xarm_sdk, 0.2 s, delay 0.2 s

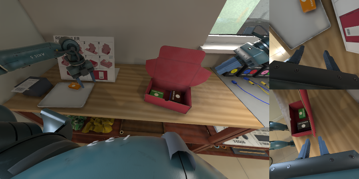R 584 -221 209, -2 55 -83, 100 -2 -4, 26. L 380 423 96, 1 -1 -100, 91 -41 1, 61. Base. Head 21 46. Camera 105 29 447, 65 25 -72, 35 -94 0
right.set_servo_cartesian([584.0, -220.6, 208.7, -177.4, -33.3, 87.6])
right.set_gripper_position(198)
left.set_servo_cartesian([379.5, 423.0, 96.1, 179.5, 0.4, 65.8])
left.set_gripper_position(469)
base.move(0.0, 0.0, 0.0)
head.move(20.6, 45.8)

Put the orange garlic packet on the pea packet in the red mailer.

right.set_servo_cartesian([584.2, -220.9, 208.8, -177.3, -33.3, 87.6])
left.set_servo_cartesian([382.1, 524.5, 85.9, 179.8, 0.1, 85.7])
